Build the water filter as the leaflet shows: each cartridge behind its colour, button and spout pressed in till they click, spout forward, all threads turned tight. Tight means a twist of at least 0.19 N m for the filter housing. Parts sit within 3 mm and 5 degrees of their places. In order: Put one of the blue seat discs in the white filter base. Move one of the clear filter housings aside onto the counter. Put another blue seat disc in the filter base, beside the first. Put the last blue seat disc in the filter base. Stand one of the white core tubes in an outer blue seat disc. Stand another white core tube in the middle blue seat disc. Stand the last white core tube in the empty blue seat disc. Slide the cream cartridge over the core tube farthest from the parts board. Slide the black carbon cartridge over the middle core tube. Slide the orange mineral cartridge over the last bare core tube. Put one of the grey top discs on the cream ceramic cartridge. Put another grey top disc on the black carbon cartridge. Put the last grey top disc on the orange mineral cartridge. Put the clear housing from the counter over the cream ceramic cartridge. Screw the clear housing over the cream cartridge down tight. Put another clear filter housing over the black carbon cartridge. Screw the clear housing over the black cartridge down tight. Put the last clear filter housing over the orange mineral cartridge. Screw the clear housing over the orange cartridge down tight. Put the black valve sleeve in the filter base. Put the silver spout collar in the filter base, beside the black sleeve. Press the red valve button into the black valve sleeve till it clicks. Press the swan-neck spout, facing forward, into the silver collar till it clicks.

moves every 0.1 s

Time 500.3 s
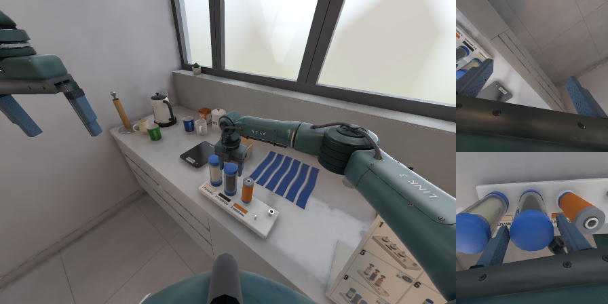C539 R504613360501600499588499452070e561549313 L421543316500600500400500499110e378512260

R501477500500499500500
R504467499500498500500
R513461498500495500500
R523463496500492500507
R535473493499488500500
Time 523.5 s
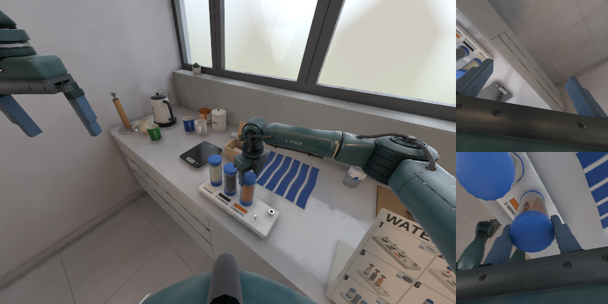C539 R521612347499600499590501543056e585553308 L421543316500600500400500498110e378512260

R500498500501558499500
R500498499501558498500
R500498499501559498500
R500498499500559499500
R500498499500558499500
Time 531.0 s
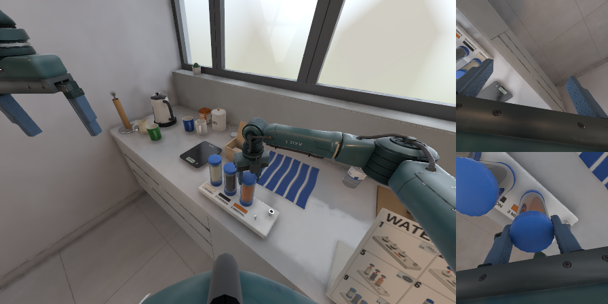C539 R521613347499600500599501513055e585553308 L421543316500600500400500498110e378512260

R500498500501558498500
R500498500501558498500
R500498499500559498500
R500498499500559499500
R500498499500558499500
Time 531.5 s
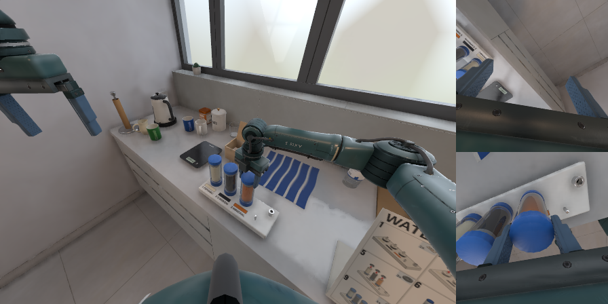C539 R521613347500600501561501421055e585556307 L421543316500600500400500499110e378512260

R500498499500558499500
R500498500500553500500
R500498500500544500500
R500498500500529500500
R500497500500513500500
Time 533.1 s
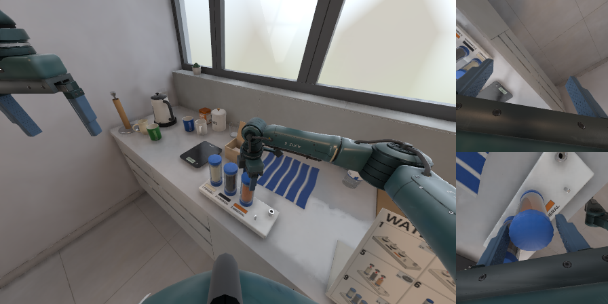C539 R521613347500600500528500404068e585557307 L421543316500600500400500498110e378512260

R500500501500442500500
R500500500500441500500
R500500500499442499500
R500500500499442499500
R500499500500442500500
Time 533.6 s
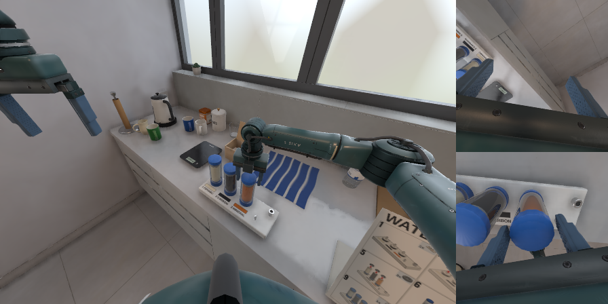C539 R521613347501600500594499465068e584555308 L421543316500600500400500498110e378512260

R500500500500441500500
R500500500499441500500
R500500500499442500500
R500499500500442500500
R500500500500442500500
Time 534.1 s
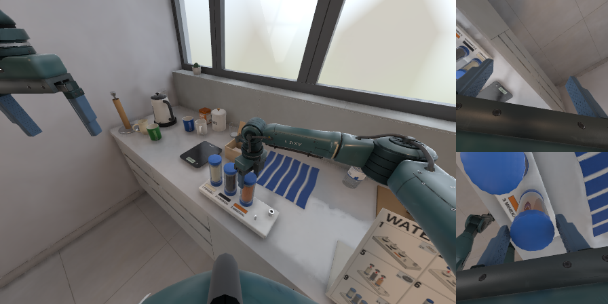C539 R521613347501600501570499572068e585553308 L421543316500600500400500499110e378512260

R500500500499442500500
R500500500499442500500
R500500500500442500500e500493501
R500500500500442500500
R500500500499441500500
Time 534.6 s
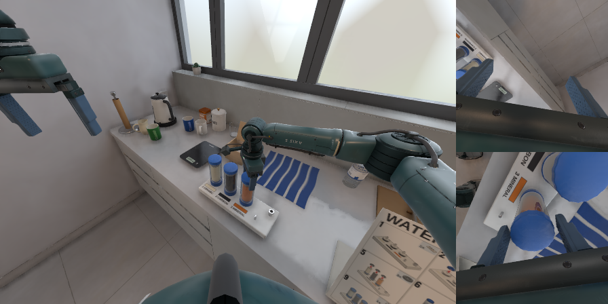C539 R521612347500600501473499596068e585551308 L421542316500600500400500498110e378512260

R500500500499442500500
R500500500500442500500
R500500500500442500500
R500500500500442499500
R500500500499444499500
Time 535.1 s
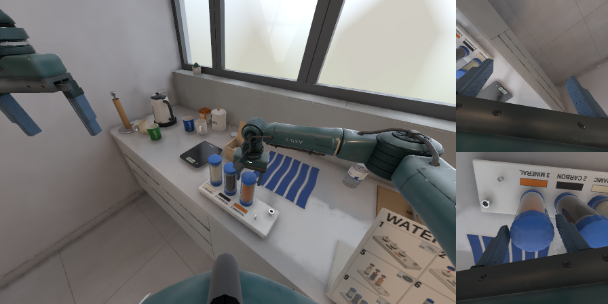C539 R521612347500600501403500526068e585550308 L421542316500600500400500499110e378512260

R500500500499451500500
R500500500499463500500
R500501500500480500500
R500502500
R500502500500499500500
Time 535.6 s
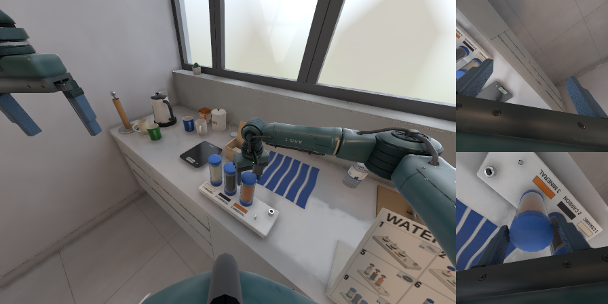C539 R521613347500600500404501472068e585550308 L421542316500600500400500499110e378512260

hold
R500500500500500500477
hold
hold
hold
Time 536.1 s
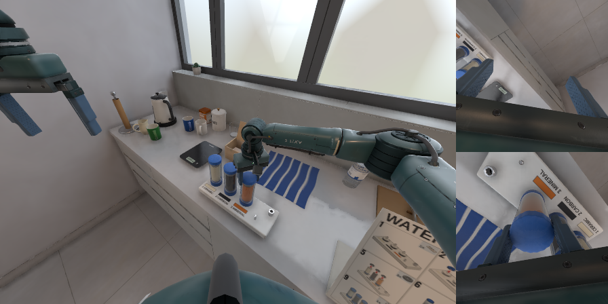C539 R521613347501600500404501472056e585550308 L421542316500600500400500498110e378512260

hold
hold
R500500500500503500500
R500500500500515500500
R500500500500529500500
R500500500501543500500
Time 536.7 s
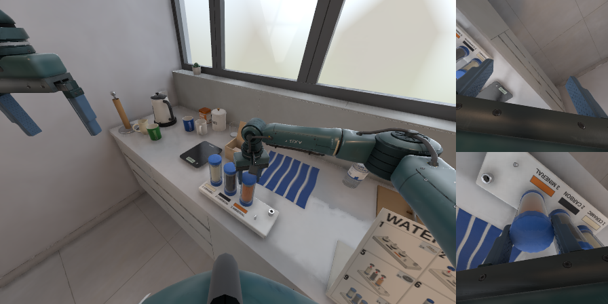C539 R521613347501600500400501492055e585550308 L421542316500600500400500498110e378512260

R500500500501553500500
R500500500501557500500
R500500500501558500500
R500500500501559500500
R500499500501558500500
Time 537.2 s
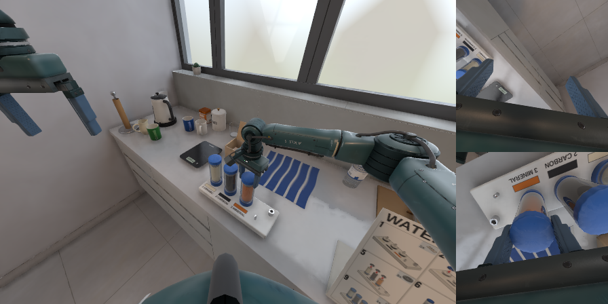C539 R521613347500600500439501579055e585552308 L421542316500600500400500498110e378512260

R500499500501558500500e502498499
R500499500501558500500
R500499500502559500500
R500499500502556499500
R500499500502548499500
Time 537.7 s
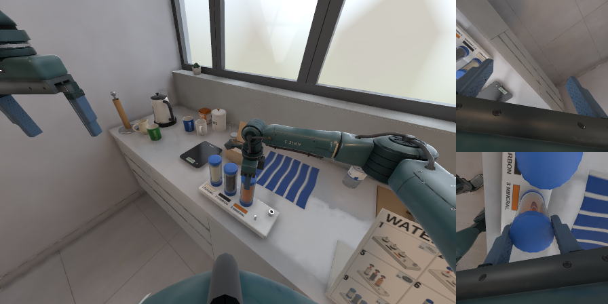C539 R521614347500600499528501596055e585553308 L421543316500600500400500498110e378512260

R500499500502538499500
R500499500502529499500
R500499500502524499500
R500499500501522499500
R500499500501522499500
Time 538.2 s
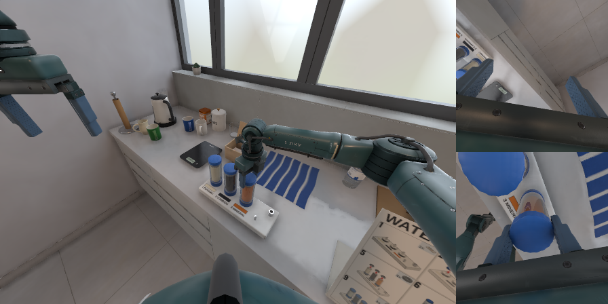C539 R521614347499600499579501561055e585554308 L421543316500600500400500498110e378512260

R500499499501522499500
R500499499501520499500
R500499499501513499500
hold
hold
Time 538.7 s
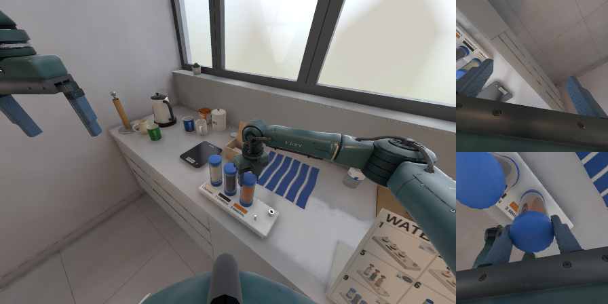C539 R521614347499600500592501538055e585555307 L421543316500600500400500499110e378512260

R500498499501501498515
hold
R500499500
R500501501500500500500
hold
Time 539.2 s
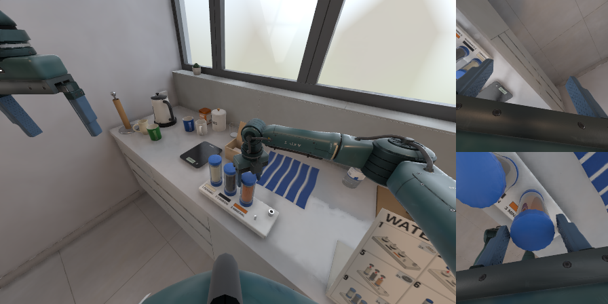C539 R521613347501600500593499538070e585554308 L421543316500600500400500499110e378512260

R500497500
R500491500
R501481500
R503470499
R511463498499499499500
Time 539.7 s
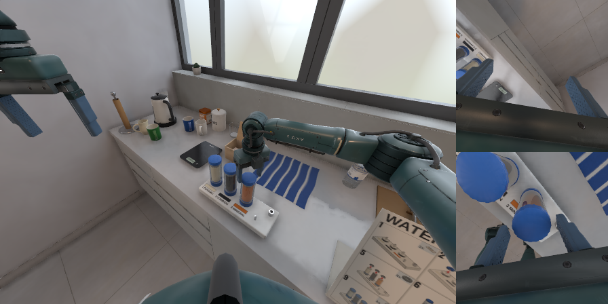C539 R521606347500600500593500538070e586551308 L421543316500600500400500499110e378512260

R519462496499498499471
R531470494498497499500
R542481492498497499500
R550491491497497499500
R553499490497496499500
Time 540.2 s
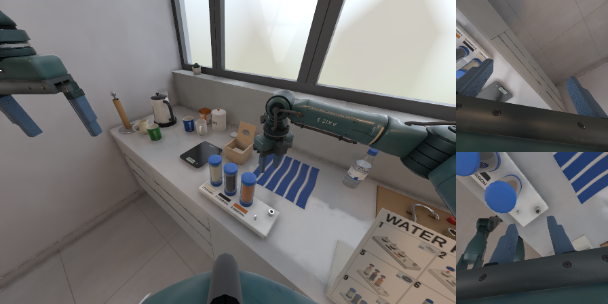C539 R538593344502600498591499542041e599545302 L421543316500600500400500499110e378512260

R555503490497496498500
R555505490497496498500
R555505490497496498500
R555505490497496498500
R555505491497496498500e526497472
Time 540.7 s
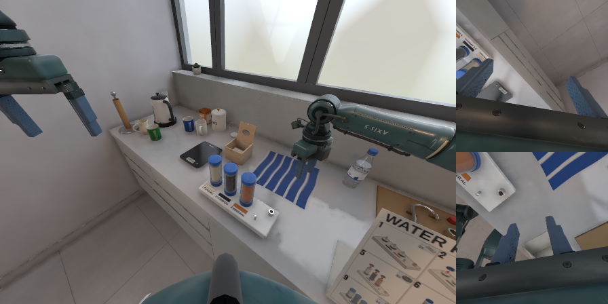C539 R567595338505600493587499549041e616546288 L421543316500600500400500498110e378512260

R556506490497496498500
R555505490497496498500
R555505490497496498500
R551505491498496498500
R545504492498497498500
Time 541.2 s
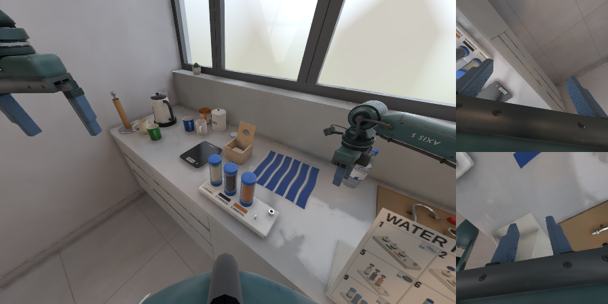C539 R595597333508599489583499555041e626545273 L421542316500600500400500499110e378512260

R534503494498498499500
R523502496
R512501498500499499500
R504500500
hold
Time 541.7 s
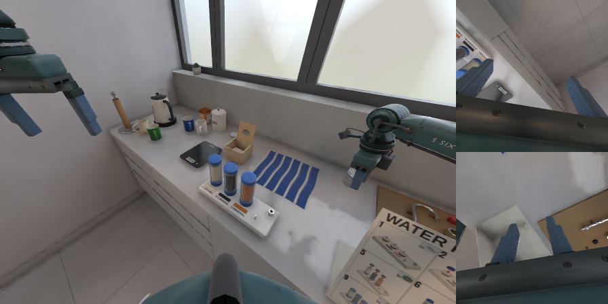C539 R606598331510599488582499557041e629545268 L421542316500600500400500498110e378512260

hold
hold
hold
B499498501
B495494502
B489489504
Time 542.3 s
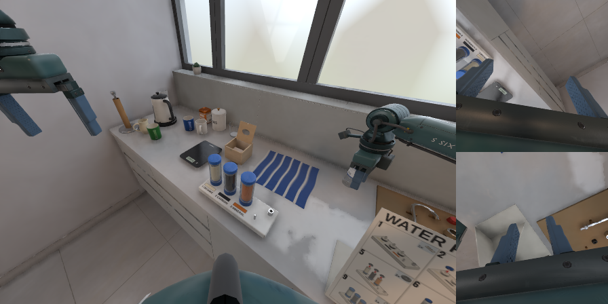C540 R606598331510599488582498557041e629545268 L421543316500600500400500499110e379512260

B483483506
B479477508
B475472510
B471468511
B468466512
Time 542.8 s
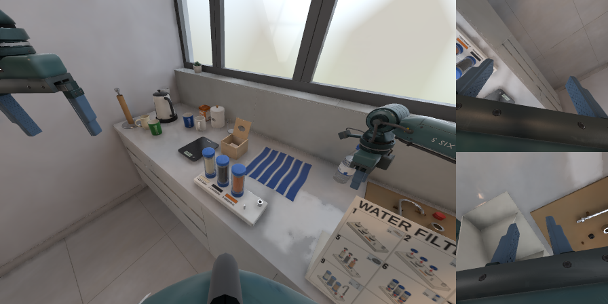C539 R606598331510599488582498557041e627545269 L421543316500600500400500499110e377512262

B466464512
B466462513
B466462513
B466463513
B468465513
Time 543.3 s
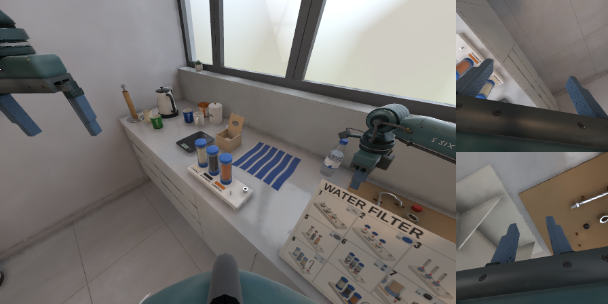C539 R606599331510599488582498557041e627545270 L421542316500600500400500498110e376512262

B470467512
B473471510
B477475508
B482480507
B487486505
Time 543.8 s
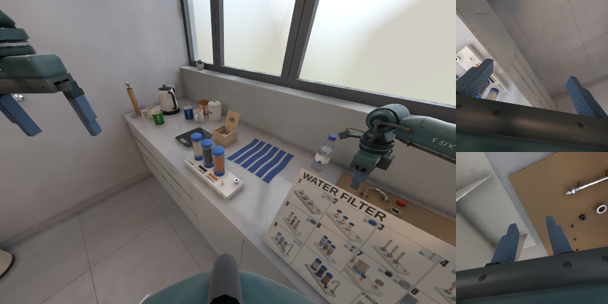C539 R606598332510599488582498557041e628545269 L421542316500600500400500498110e377512261

B493492503
hold
hold
hold
hold
